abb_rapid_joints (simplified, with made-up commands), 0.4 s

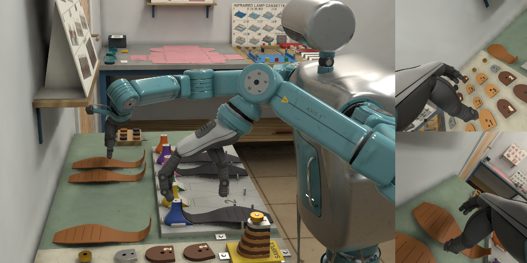R joints 100 19 -81 62 47 -110 125, 682 -249 56, 15 0 -99, 4 -100 0, 80, tips 15 -1 124, 24 94 125, 7 94 125. L joints 124 82 -81 118 83 -84 37, 497 382 207, 0 0 -100, -100 -1 0, 80, tips 15 1 124, 24 -94 125, 6 -94 125. Torso joints 164. Base. Camera 597 1209 602, -12 -94 -32, -99 12 2
T_ROB_R: MoveAbsJ [99.7,18.9,-81.3,61.6,47.0,-110.0,125.2], v10, fine, tool0;
T_ROB_R: g_MoveTo 80.5;
T_ROB_R: Set_thumb [15.2,-1.1,124.0];
T_ROB_R: Set_index [23.9,94.3,125.3];
T_ROB_R: Set_middle [6.7,94.5,125.3];
T_ROB_L: MoveAbsJ [124.2,82.3,-80.8,118.3,83.2,-83.6,36.7], v10, fine, tool0;
T_ROB_L: g_MoveTo 80.1;
T_ROB_L: Set_thumb [15.2,0.8,124.3];
T_ROB_L: Set_index [24.3,-94.4,125.5];
T_ROB_L: Set_middle [6.5,-94.3,125.3];
Set_torso [164.1];
Set_base [0.0,0.0,0.0];

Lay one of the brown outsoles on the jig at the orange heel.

T_ROB_R: MoveAbsJ [99.4,17.5,-81.2,58.9,46.7,-110.1,126.1], v30, fine, tool0;
T_ROB_R: Set_thumb [15.3,-1.6,124.0];
T_ROB_R: Set_index [23.9,94.1,125.3];
T_ROB_R: Set_middle [6.7,94.7,125.3];
T_ROB_L: MoveAbsJ [124.2,82.3,-80.8,118.3,83.3,-83.5,36.6], v10, fine, tool0;
T_ROB_L: g_MoveTo 80.2;
T_ROB_L: Set_thumb [15.2,1.2,124.6];
T_ROB_L: Set_index [24.3,-94.3,125.5];
T_ROB_L: Set_middle [6.4,-93.9,125.2];
Set_base [0.0,-0.1,0.0];
